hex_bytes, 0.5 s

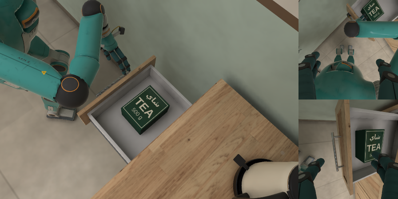R -82 802 479, 28 92 -28, 62 -40 -68, 111, tips 0 -65 146, 12 62 147, -12 62 147. L -227 430 559, 0 100 0, -4 0 -100, 126, tips 0 75 145, 12 -74 147, -12 -74 147. Camera 1608, 6 93 37, 100 -6 0

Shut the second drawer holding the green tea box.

8033A09725F07D77E61C8800800800800800800800800800800800800800800800000800800800800800800800800800
